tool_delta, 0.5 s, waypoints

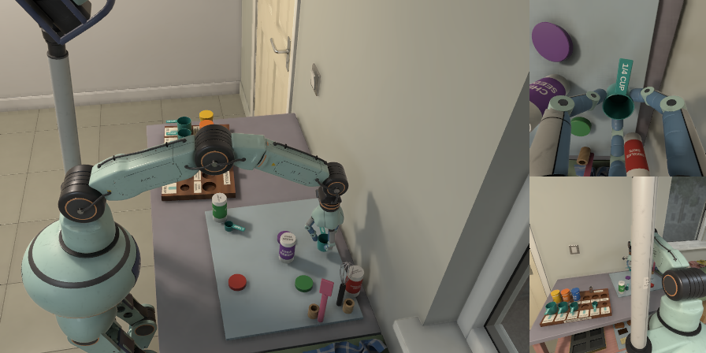R 231 1269 1113, 1 100 0, 96 -1 -28, 37, tips 0 -26 146, 24 14 146, -23 13 146. Base. Camera 1344, 3 67 74, 100 -4 0

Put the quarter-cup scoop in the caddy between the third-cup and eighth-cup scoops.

R579329468500500439485t500509497i489494496m511494496 B500500500
